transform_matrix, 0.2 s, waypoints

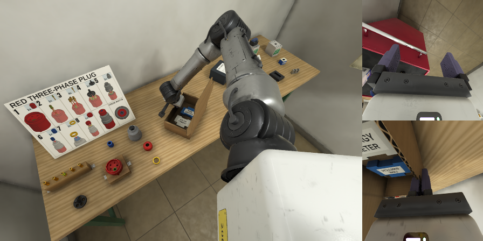R 239 -631 57, -14 -36 -92, 93 -37 0, 3. L 398 355 260, 11 -10 -99, -55 -84 2, 94. Base. Head -85 57. Camera 166 -69 767, 5 -54 -84, -100 -9 0
right matrix: 0.344 0.929 -0.140 0.239 0.856 -0.371 -0.360 -0.631 -0.386 0.004 -0.923 0.057; gripper: 0.003
left matrix: 0.829 -0.548 0.111 0.398 -0.540 -0.836 -0.096 0.355 0.146 0.019 -0.989 0.260; gripper: 0.094
base: 0.000 0.000 0.000
head: -1.479 0.999

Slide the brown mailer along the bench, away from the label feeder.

right matrix: 0.395 0.904 -0.162 0.257 0.833 -0.427 -0.351 -0.585 -0.386 0.004 -0.922 0.056; gripper: 0.036
left matrix: 0.829 -0.548 0.112 0.399 -0.540 -0.836 -0.096 0.355 0.146 0.019 -0.989 0.260
head: -1.476 1.000
